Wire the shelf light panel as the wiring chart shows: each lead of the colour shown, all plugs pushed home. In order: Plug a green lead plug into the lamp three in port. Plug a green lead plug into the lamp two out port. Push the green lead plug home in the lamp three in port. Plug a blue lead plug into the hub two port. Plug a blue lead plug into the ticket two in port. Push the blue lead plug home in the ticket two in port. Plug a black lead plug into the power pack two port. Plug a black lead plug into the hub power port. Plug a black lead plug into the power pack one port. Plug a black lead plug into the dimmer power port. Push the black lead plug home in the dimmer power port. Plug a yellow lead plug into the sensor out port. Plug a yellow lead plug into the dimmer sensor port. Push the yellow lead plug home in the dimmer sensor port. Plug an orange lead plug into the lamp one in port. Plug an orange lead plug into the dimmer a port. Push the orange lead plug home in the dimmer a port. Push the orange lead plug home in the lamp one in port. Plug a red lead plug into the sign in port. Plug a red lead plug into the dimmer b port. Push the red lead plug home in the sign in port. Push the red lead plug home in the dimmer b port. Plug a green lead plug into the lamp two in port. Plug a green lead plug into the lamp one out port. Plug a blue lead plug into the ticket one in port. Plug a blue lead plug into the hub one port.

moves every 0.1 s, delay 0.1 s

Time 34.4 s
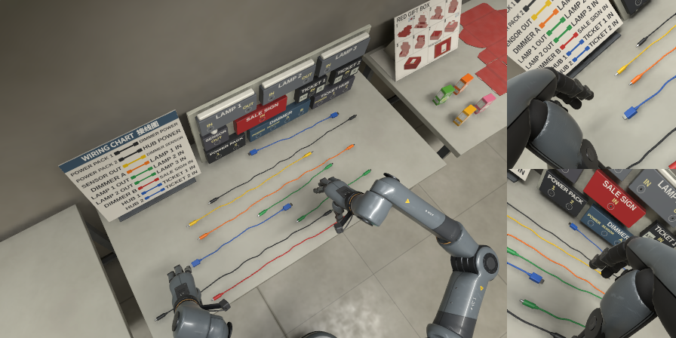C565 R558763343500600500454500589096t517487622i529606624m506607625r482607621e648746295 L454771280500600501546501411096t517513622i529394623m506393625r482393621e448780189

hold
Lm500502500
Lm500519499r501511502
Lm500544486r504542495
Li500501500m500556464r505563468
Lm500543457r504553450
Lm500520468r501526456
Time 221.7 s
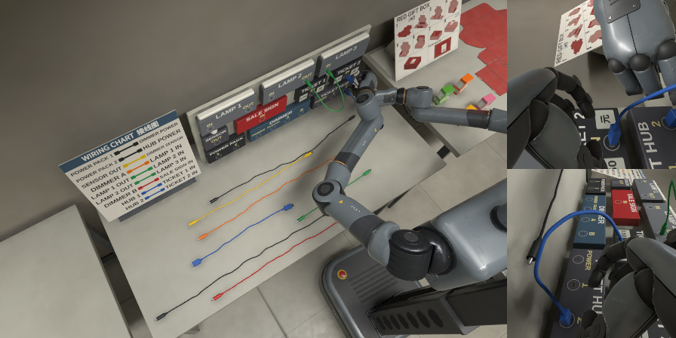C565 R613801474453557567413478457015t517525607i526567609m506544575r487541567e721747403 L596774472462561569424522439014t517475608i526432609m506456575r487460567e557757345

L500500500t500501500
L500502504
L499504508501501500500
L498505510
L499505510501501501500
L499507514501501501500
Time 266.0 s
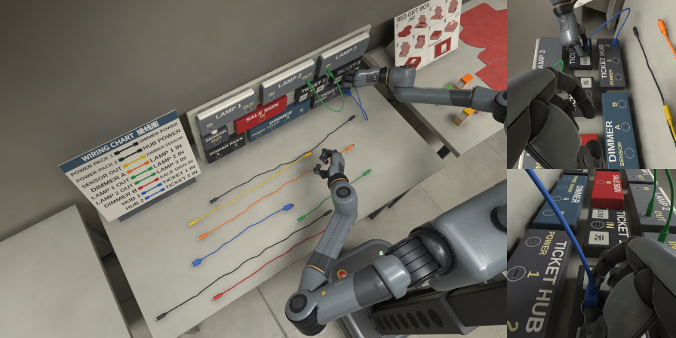C565 R593785487451555568413478456005t516530607i525559608m506545563r486543556e702734414 L556779389443561555446522419014t518475607i526432609m506456575r487460566e533751263

Rt500501499i500499499
Rt500499500i500501500
Rt500498500i500502500
R500500501t500497500i500502500
hold
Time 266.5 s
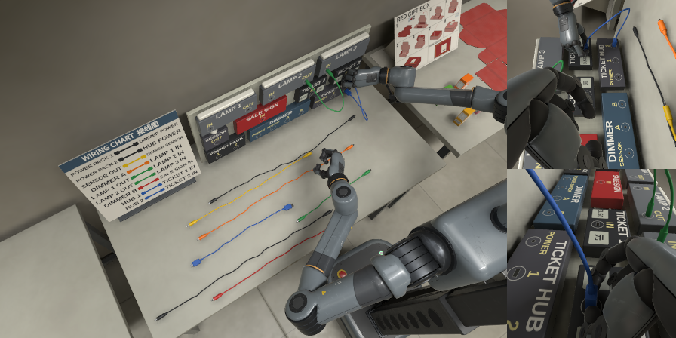C565 R593785487451555568413478456007t516529607i525560608m506545563r486543556e702734414 L556779389443561555446522419014t518475607i526432609m506456575r487460566e533751263

hold
Rt500501500
Rt500501500
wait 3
Rt501498501i500503501m500499505r500499504
Rt501499501m500500506r500499505
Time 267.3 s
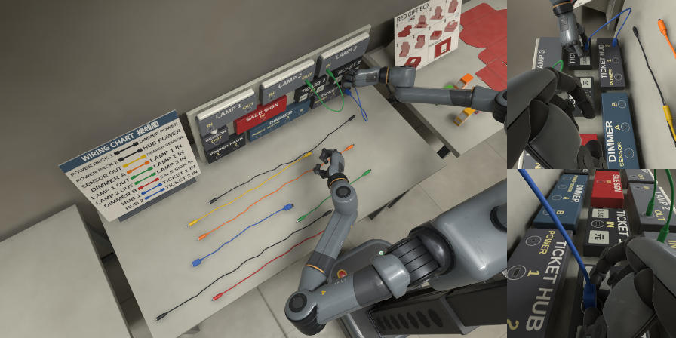C565 R593785487451555568413478456009t516528607i525562608m506545563r486543556e702734414 L556779389443561555446522419014t518475607i526432609m506456575r487460566e533751263

R501500499i500503501m500500506r500500506
R502501497t501500500m500500506r500499506
R503501495499501500500i500501500m500499505
R504501494m500499504r500499504
R504501494499501500500
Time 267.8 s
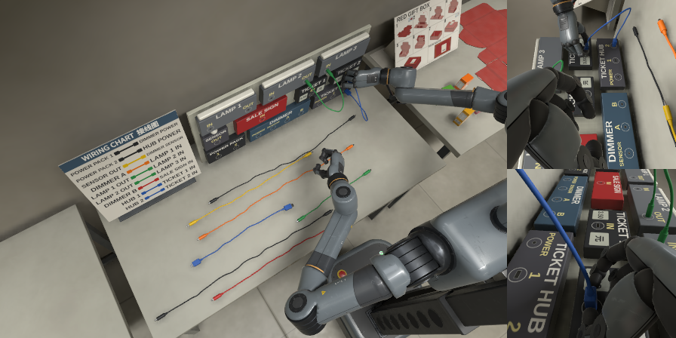C565 R593785486452555568413478456011t517527607i526565609m506544573r487541565e704734414 L556779389443561555446522419014t518475607i526432609m506456575r487460566e533751263

R503501494499501500500m500500501
R503501495
hold
hold
hold
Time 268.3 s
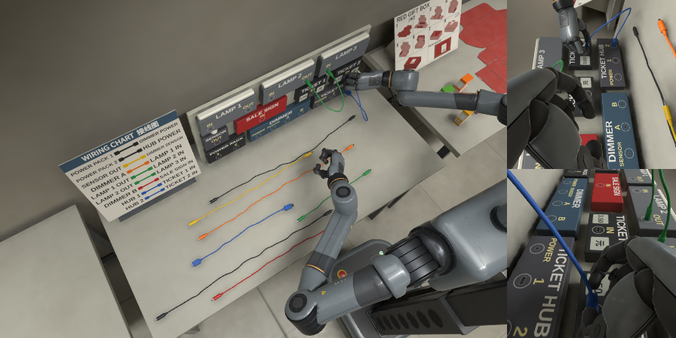C565 R595786483453556568412477458011t517527607i526565609m506544575r487541567e707736413 L556779389443561555446522419014t518475607i526432609m506456575r487460566e533751263

R499500500499500500500
hold
R500500500
R500501500
Rt500505500i499495500
hold
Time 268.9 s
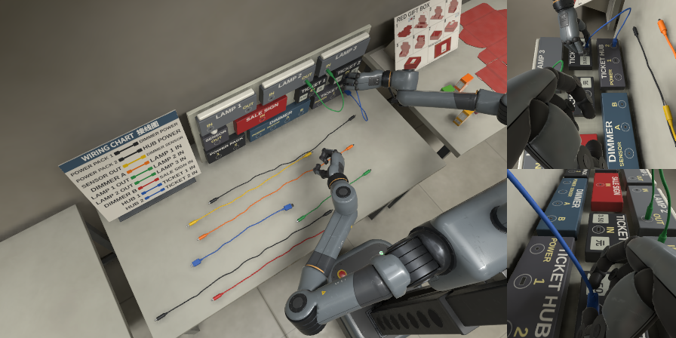C565 R595786483453557568412477458011t517527607i526565609m506544575r487541567e706735413 L556779389443561555446522419014t518475607i526432609m506456575r487460566e533751263

Ri499495500
Rt500497500i500499500
Rt501505497i499493496m500500499r500500499
Rt503515492i499485490m500500497r500500497
Rt504523488i499480486
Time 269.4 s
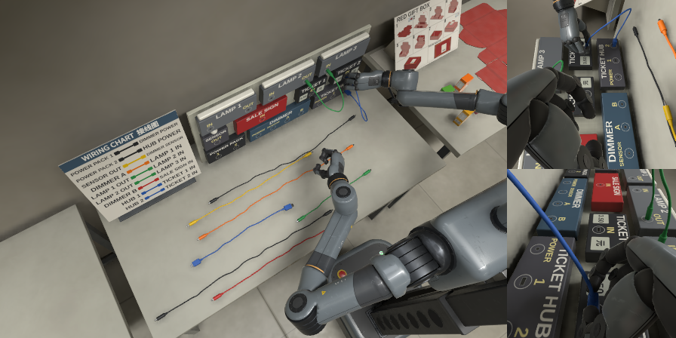C565 R595786483453557568412477458005t517530607i525560608m506544574r487541566e706735413 L556779389443561555446522419014t518475607i526432609m506456575r487460566e533751263

Rm500500497r500500497
Rt504523488i498479486m500500497r500500497
Rm500500497r500500497
Ri498478485m500500497r500500497
Rm500500497r500500497
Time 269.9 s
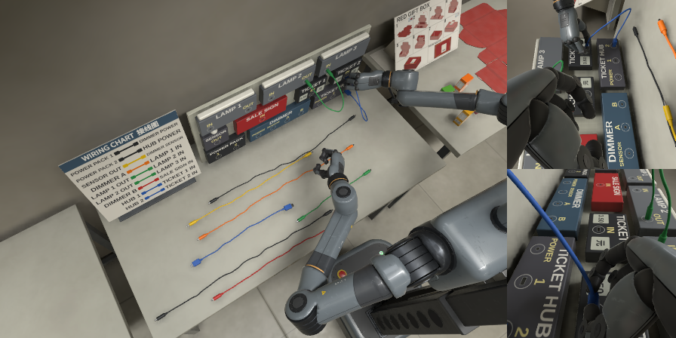C565 R595786483453557568412477458004t517531607i525560609m506544569r487541561e706735413 L556779389443561555446522419014t518475607i526432609m506456575r487460566e533751263

hold
Rt504523487m500500497r500501497
R499499500
R499498501
R499497501m500501498r500501499
hold
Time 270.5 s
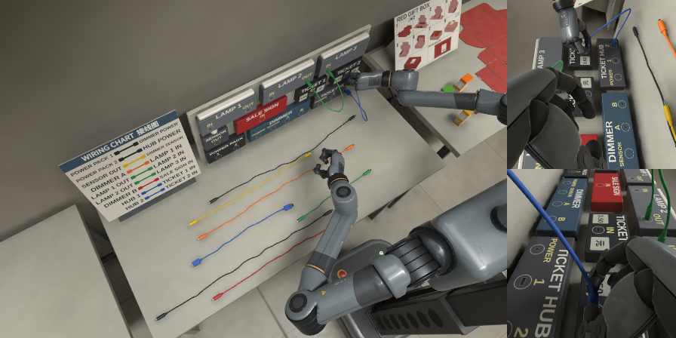C565 R595786483453557568412477458004t517532607i525560609m506544565r487542557e706735413 L556779389443561555446522419014t518475607i526432609m506456575r487460566e533751263

hold
R499500503
R498500504
hold
R498499505
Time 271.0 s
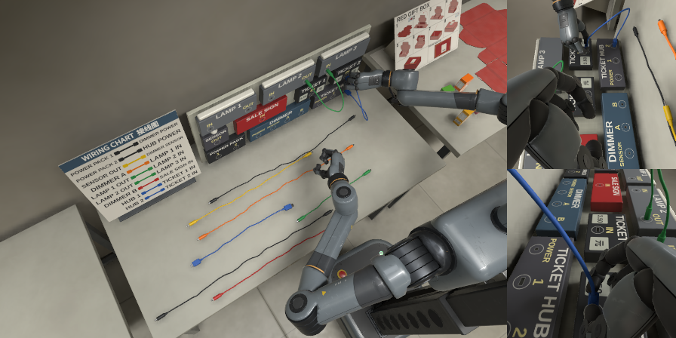C565 R595785483453557567412477458004t516532607i525560609m506545563r486542557e706735413 L556779389443561555446522419014t518475607i526432609m506456575r487460566e533751263

hold
R497499506
R497500507 L499501501
hold
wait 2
R498500507
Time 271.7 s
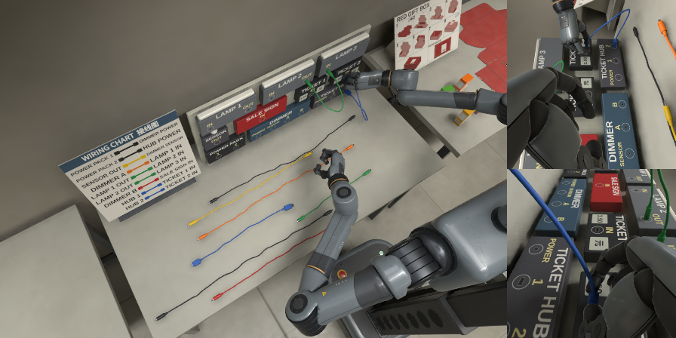C565 R595785483452557567412477458004t517532607i525560609m506545563r486542557e705735413 L556779389443561555446522419014t518475607i526432609m506456575r487460566e533751263

R498500508
R498500509
R497500509
R498501507
R499500506
hold
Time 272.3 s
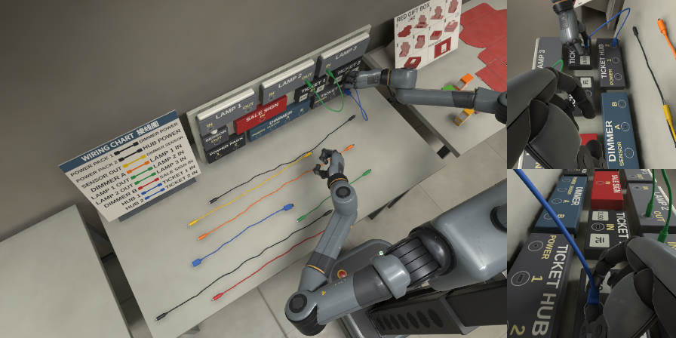C565 R594785485452557567412477458004t515532607i525560609m506545563r486542557e704734414 L556779389443561555446522419014t518475607i526432609m506456575r487460566e533751263

L500500501
hold
hold
hold
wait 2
R500500503
